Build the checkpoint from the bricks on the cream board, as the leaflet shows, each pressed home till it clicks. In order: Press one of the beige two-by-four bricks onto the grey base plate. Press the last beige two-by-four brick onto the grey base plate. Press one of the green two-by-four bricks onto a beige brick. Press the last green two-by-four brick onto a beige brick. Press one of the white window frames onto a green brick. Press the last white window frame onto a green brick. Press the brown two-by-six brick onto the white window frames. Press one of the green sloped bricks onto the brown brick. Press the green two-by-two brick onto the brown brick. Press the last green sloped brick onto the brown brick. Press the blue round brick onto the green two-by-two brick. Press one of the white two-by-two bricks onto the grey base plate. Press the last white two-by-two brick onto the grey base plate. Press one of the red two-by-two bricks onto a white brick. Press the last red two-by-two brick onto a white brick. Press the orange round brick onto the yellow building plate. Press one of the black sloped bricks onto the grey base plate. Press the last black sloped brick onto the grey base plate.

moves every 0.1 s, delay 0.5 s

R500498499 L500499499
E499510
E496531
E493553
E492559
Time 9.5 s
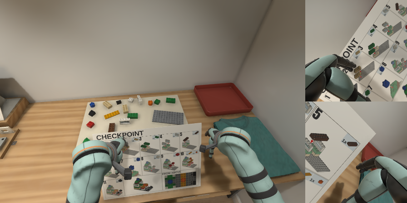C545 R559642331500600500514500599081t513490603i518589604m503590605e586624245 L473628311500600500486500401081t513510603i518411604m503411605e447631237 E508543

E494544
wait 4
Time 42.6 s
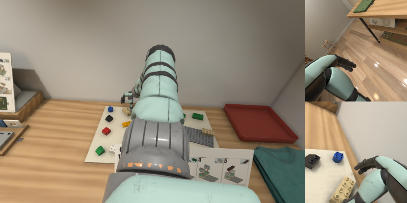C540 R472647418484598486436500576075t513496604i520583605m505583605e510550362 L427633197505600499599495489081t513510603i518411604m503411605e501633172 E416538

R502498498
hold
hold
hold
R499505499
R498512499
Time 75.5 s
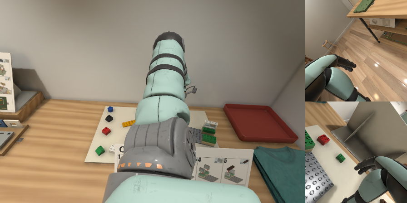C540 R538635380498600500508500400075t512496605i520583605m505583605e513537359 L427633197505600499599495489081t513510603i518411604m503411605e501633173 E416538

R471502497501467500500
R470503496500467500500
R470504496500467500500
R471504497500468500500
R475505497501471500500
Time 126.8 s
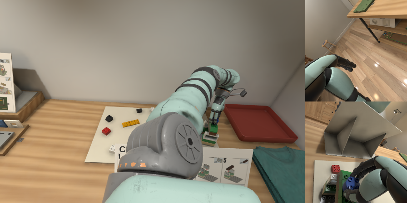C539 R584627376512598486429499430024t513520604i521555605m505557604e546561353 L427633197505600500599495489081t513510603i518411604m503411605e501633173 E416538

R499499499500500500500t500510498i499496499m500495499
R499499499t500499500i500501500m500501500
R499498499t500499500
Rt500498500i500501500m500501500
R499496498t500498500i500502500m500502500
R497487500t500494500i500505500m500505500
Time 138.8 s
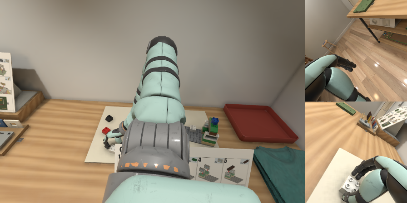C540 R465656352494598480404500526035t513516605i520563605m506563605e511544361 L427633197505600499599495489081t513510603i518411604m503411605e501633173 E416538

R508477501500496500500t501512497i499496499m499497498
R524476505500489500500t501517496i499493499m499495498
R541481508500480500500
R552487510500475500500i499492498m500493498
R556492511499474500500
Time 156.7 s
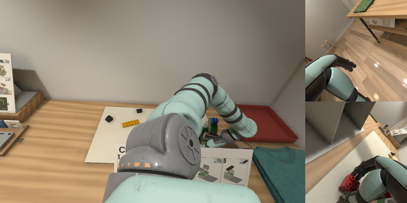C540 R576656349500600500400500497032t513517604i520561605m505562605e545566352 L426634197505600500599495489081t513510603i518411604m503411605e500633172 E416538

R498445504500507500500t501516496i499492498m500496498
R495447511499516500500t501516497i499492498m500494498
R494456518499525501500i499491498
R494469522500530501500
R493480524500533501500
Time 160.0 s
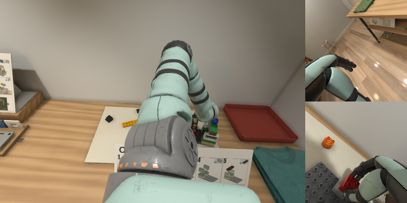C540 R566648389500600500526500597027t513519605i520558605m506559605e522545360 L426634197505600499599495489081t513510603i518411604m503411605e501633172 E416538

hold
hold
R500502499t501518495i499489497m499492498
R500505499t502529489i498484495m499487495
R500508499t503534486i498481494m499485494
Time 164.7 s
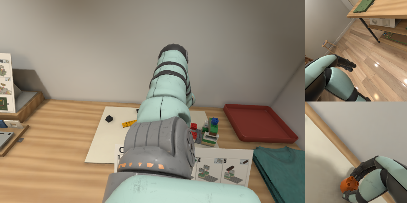C540 R542650413501600500494500600027t513518605i520557606m505557605e518544360 L426634197505600499599495489081t513510603i518411604m503411605e501633172 E416538

R463498490500467501500
R463498490500467501500
R463498489499467501500
R463499489499467500500
R463500489500467500500
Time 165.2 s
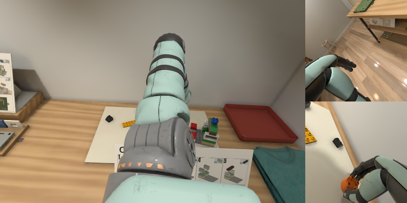C540 R523645408501600500440500580026t513519604i520557605m506557606e515540360 L426634197505600499599495489081t513510603i518411604m503411605e501633172 E416538

R463500490500467501500
R463501490499467501500
R465503489499469500500
R469505490500472500500
R474507492500476500500
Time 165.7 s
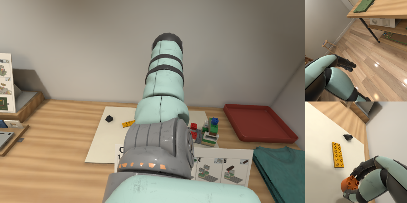C540 R503645402501600500405500530025t513519604i520557605m505557605e514541360 L426634197505600499599495489081t513510603i518411604m503411605e501633172 E416538

R483510495500485500500
R492512497500493500500
R497508498
hold
hold
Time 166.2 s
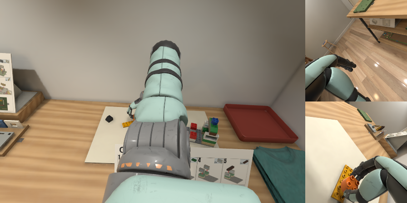C540 R484648397500600500404500473025t513519604i520557605m505557605e513549362 L426634197505600499599495489081t513510603i518411604m503411605e501633172 E416538

hold
R500500499501499500500
R500502499501498500500
R500502500
R500502499
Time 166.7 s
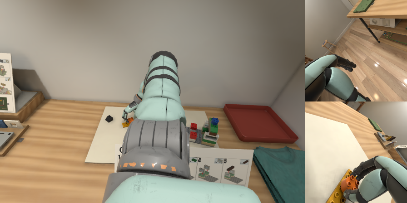C540 R480653396500600500407500463025t513519604i520557605m505557605e513554362 L426634197505600499599495489081t513510603i518411604m503411605e501633172 E416538

hold
hold
hold
R500502499t501525492i498487496m500489496
R500505499t503535486i497482494m500484493
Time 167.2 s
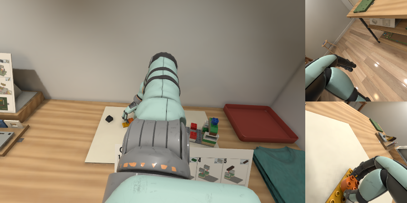C540 R480654397500600500408500461025t513519604i520557605m505557605e513555362 L426634197505600499599495489081t513510603i518411604m503411605e501633172 E416538

R500507499t503535485m500483493
R500509499t504535485i498481494
hold
Rm498483493
hold
hold
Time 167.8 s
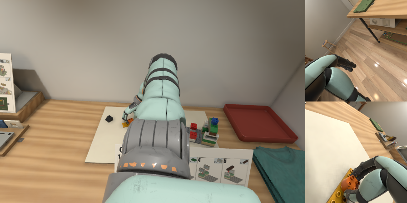C539 R480655397500600501408500461024t512520604i519556605m506556605e513557363 L426634197505600500599495489081t513510603i518411604m503411605e501633173 E416538

R500502499t504530488i497485495m500486494
R500497499500500500500t503526491i497487496m500488495
R502488498t503523493i497489497m500489496
R507478497501498500500t502521494i498490497m499490497
R522473494501493500500t502520495m500491497
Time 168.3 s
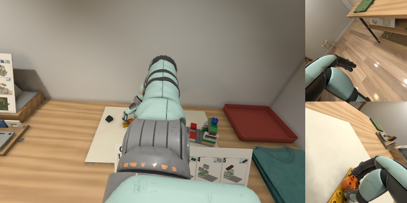C539 R480656398500600501408500462024t512520604i521556605m505556605e512558363 L426634197505600500599495489081t513510603i518411604m503411605e501633173 E416538

R539474491500487500500t501519495i499490497
R550479489499484500500t501518495i498491497
R555486489499483500500m500492497
R557490489500482500500t501517496i498492498
R558491489500481500500
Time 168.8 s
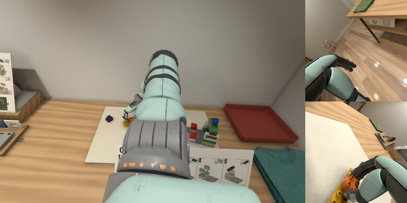C540 R483650396500600502409500459025t513519604i520557606m505556605e513548361 L426633197505600499599495489081t513510603i518411604m503411605e501633172 E416538

R557492489499481499500
R558493488499482499500
R558494488500482499500i499492498
R557495488500481500500
R557495488500481500500e512514500
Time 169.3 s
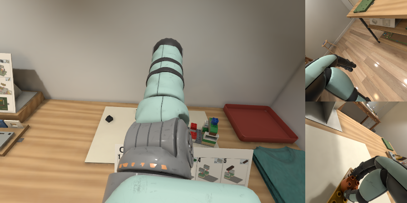C540 R511641391499600502425500433025t512519605i520557605m506556605e516544361 L426634197505600499599495489081t513510603i518411604m503411605e501633172 E416538

R555497489500483499500e512514498
R547499490500485499500
R539501491500487499500
R525506494500491499500
R513509497500496499500
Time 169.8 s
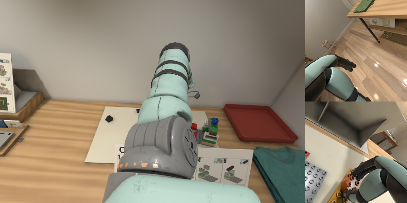C540 R542638385498600501453500412025t512519605i520556606m506556605e522549360 L426634197505600500599495489081t513510603i518411604m503411605e501633172 E416538

R505505498t501514496i499494498m499493497
Rt501512498i499495499m499494498
R499498499
hold
Rt501512497
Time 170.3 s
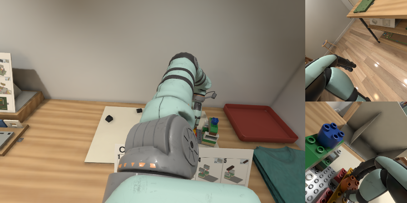C540 R563640381498600501475500403025t512519605i520556606m506556605e529555359 L426633197505600500599495489081t513510603i518411604m503411605e500633173 E416538

hold
hold
R498498499
hold
hold
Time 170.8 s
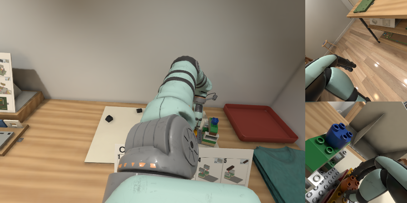C540 R564641381499600501475500403026t512519605i520557606m505556605e530556359 L426633197505600499599495489081t513510603i518411604m503411605e501633172 E416538

hold
R501500498500499499500
R502502498499498498500
R501503498
R499502499
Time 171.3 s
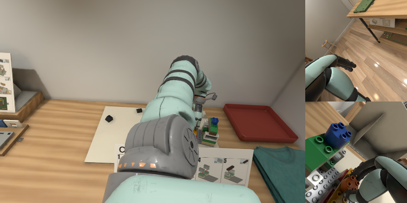C540 R564641381499600501475500403026t512519604i520557606m505557605e529555359 L426633197505600499599495489081t513510603i518411604m503411605e501633172 E416538

hold
Rt500513497i500494498
Rt500515496i499493498m500493497
Rt500516496m500492497
R499500499t501520495i499491498m500491497
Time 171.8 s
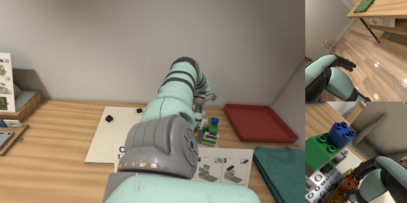C540 R564643381500600500477500403026t512519604i520557606m505557605e530557359 L426633197505600499599495489081t513510603i518411604m503411605e501633172 E416538

R500503499t502530489i498485496m500485494
R500507499t503535485i497483494m500483492
R499511499t503536485i497483494m500482492
R500513499
R500512499t505536485i497482494m499483493
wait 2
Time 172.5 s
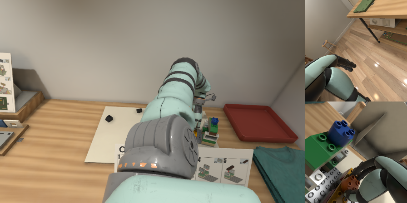C539 R564643381500600500477500403024t512520604i521556605m505556605e530558359 L427633197505600500599495489081t513510603i518411604m503411605e501633173 E416538

hold
R500504499t503528490i497487496m501488495
R499499499500500500500t501510498i499496499m501496499
R500499499t500499500i500501500m500501500
R500499499t500499500i500501500
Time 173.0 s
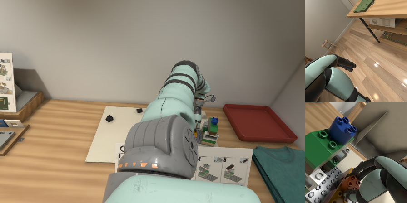C539 R565645382501600500477500403023t512519604i522555605m504555604e531559360 L427634197505600500599495489081t513510603i518411604m503411605e501633174 E416538

R500498498t500498500i500501500m499501500
R500496498t500498500i500501500m500502500
R499490499t500495500i500506500m500506500
R498481500t501494500i499508500m501509500
R491469501t501496500m501506500
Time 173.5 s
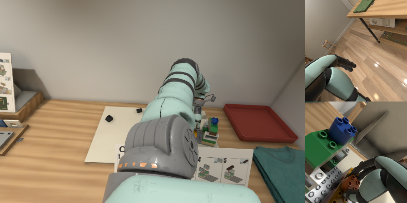C540 R564644381501600500477500403027t512518605i522557605m504557605e530557359 L427633197505600499599495489081t513510603i518411604m503411605e501633173 E416538

R482461503t501499500i498504500
R470461506t500501500m501501500
R462465509499500501500
R462474510t500501500
R467484508
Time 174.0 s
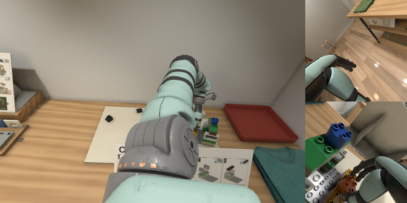C540 R563639381501600500477500403039t512512605i522563605m504564605e526551359 L426633197505600499599495489081t513510603i518411604m503411605e500633172 E416538

R479496505
R490506501
R497506500
hold
hold
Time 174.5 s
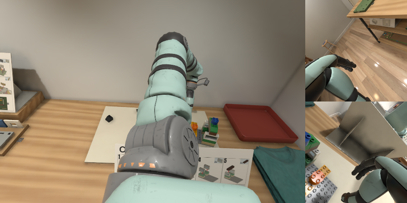C540 R547622385501600500477500403041t513512605i520566605m505566605e515537359 L427633197505600499599495489081t513510603i518411604m503411605e501633173 E416538

R499498498
hold
R500499499 L500500499
R500503499e500506500 L500505499e508502518
R500511499e497515501 L500515499500500499500e509510523
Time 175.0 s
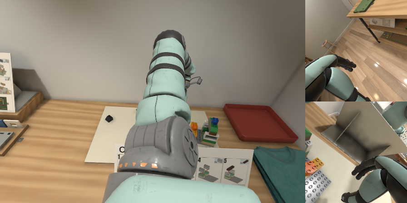C540 R542623386500600500477500403041t513513605i520566605m505566605e515538359 L426633197505600499599495489081t513510603i518411604m503411605e501633172 E416538

R500519499e495523501 L500525500500500498500e504518511
R499521499e495526501 L499529499499500498500e501522501
R499519499e495525501 L498527499500500498500e499522500
R500514499e495521501 L499520499500500498500e498519504
R500506499e497512500 L500510499e498511504
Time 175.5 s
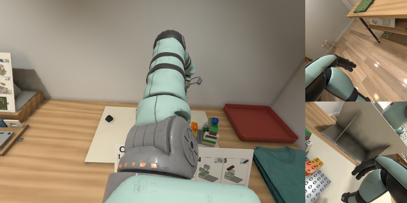C539 R543624386500600500477500403041t513513605i520566605m505566605e515539360 L427634197505600500599495489081t513510603i518411604m503411605e504633177 E416538

Le500503501
R501499498
R501499498
hold
Rt500499500i500501500m500502501 L500499499
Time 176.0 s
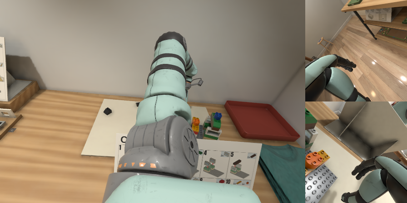C540 R549622386500600500477500403041t513513605i520566605m505566605e518539359 L433636196509600499599491489081t513510603i518411604m503411605e510632178 E416538

R493499504501503501500
R485500510501508502500m500501500
R474502517501515503500i500501500
R465504523502520504500
R459506527503523504500
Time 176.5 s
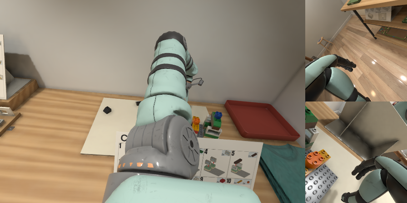C540 R549622386500600500477500403041t513513605i520566605m505566605e518539359 L433636196509600499599491489081t513510603i518411604m503411605e509631178 E416538

R456507529503525504500
R455507530504526505500
R455507529504526505500
R455507529505525504500
R455507529506525503500
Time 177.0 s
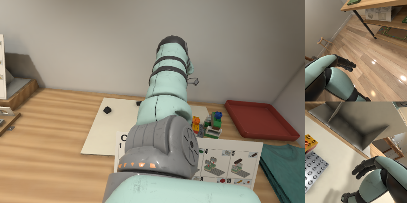C540 R535624395496600503453500412043t513512605i520567605m505567605e521544360 L433636196509600499599491489081t513510603i518411604m503411605e509631178 E416538

R460507526505523503500
R466507522504520503500
R475507516504514502500
R485506509503509501500
R493504504
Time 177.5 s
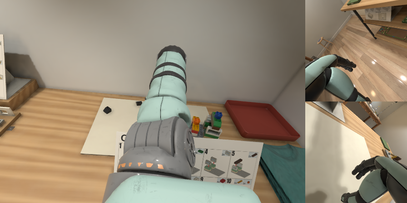C540 R511629412492599512418500443043t513512605i520567605m505567605e520550361 L433636196509600499599491489081t513510603i518411604m503411605e509631178 E416538

hold
hold
hold
hold
hold
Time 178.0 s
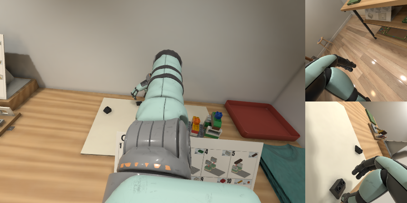C540 R497634421493598519405500468043t513512605i520567605m505567605e518553361 L433636196509600499599491489081t513510603i518411604m503411605e510631177 E416538

R501498498
R502498498
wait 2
R500505498500501500500
R500512497
R501514498
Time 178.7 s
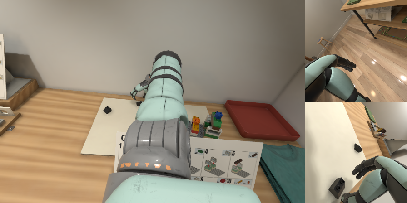C540 R497634422493598520405500468043t513512605i520567605m505567605e519553361 L433636196509600499599491489081t513510603i518411604m503411605e510631178 E416538

R501514499t500503500i500497500m500497500
R500511498t500505500i500495500m500495500
R500507498t500505500i500495500
Rt500505500i500495500m500495500
R501499499t500505500i500495500m500495500
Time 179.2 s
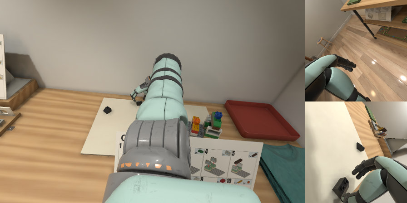C540 R497639421494598519405500468043t513512605i520567605m505567605e519557362 L433636196509600499599491489081t513510603i518411604m503411605e510631178 E416538

Ri500495500m500495500
R501496499t500499500i500497500m501500500
R502487497t500506499m500498499
R505477494501498500500t501512497i499496498m500496498
R519474483500491500500t501517496i499494498m499493498
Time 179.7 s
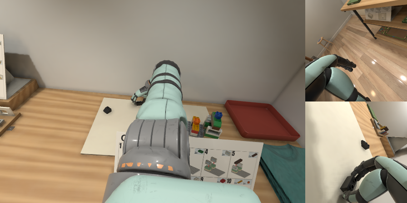C540 R497643421494598519405500469030t513518605i520560605m505560605e519561361 L433636196509600499599491489081t513510603i518411604m503411605e510631178 E416538

R534478472500483500500i499493498
R543485466500479500500i499492498m500493498
R546491464499478500500
R547496463499477500500
R548498463499476500500
